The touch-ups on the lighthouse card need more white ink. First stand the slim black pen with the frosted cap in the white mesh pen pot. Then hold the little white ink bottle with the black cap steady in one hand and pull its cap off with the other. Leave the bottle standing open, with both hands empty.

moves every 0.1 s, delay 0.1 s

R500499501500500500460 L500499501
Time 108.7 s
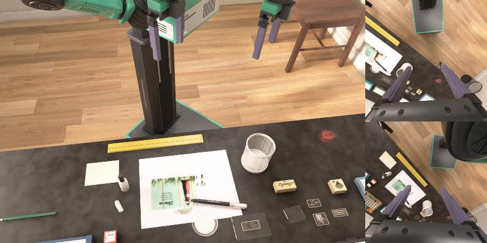C552 R488611396500600500561500579080e420572403 L553619407500600500560500580080e578574476

R500502499500503499500
R501505495500507499500
R503511488500514498500
R505517481500521496500
R507522476500528494500e497498509
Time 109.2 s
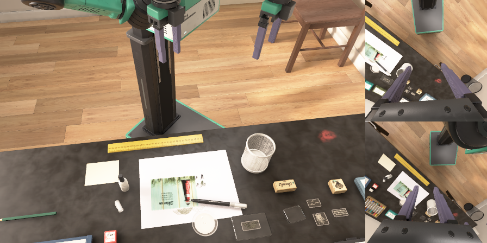C552 R490616390503600501575497566040e419573404 L553619407500600500560500580080e578574476

R507526471501532493500e499495510
R507527470501534493500
R508527470502534494500
R508527469503533493500
R508527468504534493500
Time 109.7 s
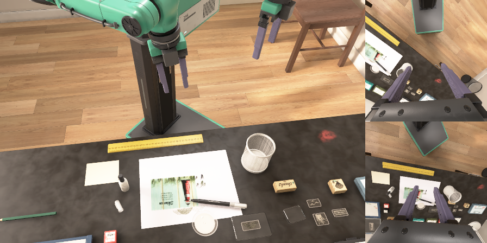C552 R494630374515599500598485511040e419571405 L553619407500600500560500580080e578574476

R508528468504535493500
R508528468505535492500
R508527468506534492500
R508526470507533492500
R508527470508533493500
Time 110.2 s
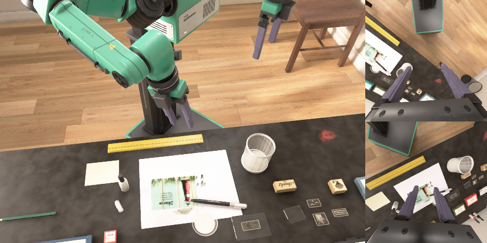C552 R498646357527596498583476450040e423572397 L553619407500600500560500580080e578574476

R509527468508534492500
R509527468509533492500
R508526470510532492500
R508526470511532492500
R508527468511532492500
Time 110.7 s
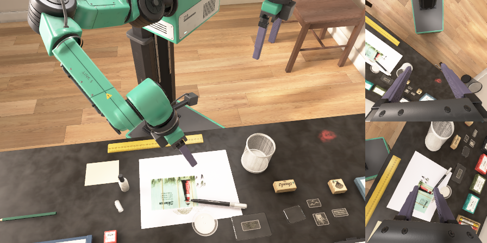C552 R502661340538593497537482409040e428580386 L553619407500600500560500580080e578574476

R508526470511530492500
R507523473511527493500
R506517479509522494500
R505511486506516496500
R502506492503509498500
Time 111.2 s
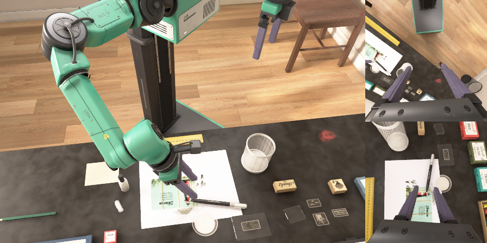C552 R506672326546589496493499400040e432592379 L553619407500600500560500580080e578574476

hold
hold
hold
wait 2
R500497502
hold
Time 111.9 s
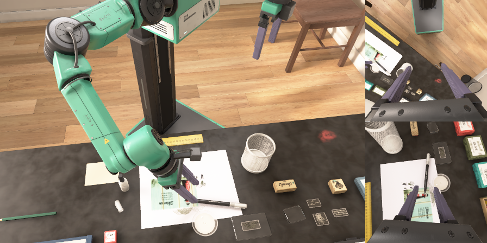C552 R506673326546588495490500401040e433592378 L553619407500600500560500580080e578574476

R500498502
hold
hold
R503505501500500500482
R506512501
R509521500500501499500
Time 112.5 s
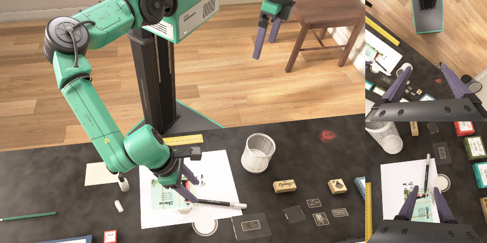C552 R507674326546588495490500401023e433594378 L553619407500600500560500580080e578574476

R511527500
R509526500
R506519501
R504512501
R502507501
